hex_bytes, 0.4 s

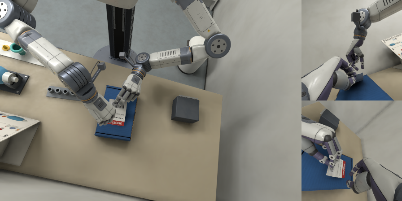R -66 677 151, -9 99 -14, 84 0 -54, 5, tips 15 32 124, 16 61 125, 6 44 74, -10 40 66, -22 39 60. L -17 690 219, -47 55 -69, 3 79 61, 0, tips 15 -42 123, 23 -52 124, 6 -54 125, -10 -43 56, -22 -42 51. Camera 1612, 17 93 32, 98 -18 0

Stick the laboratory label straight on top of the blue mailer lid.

800801800800800800F158008008008008008008008008008008008008008008007E98FA82A7FF7FD7F9FFF800800800800800800800800800800800800800800800
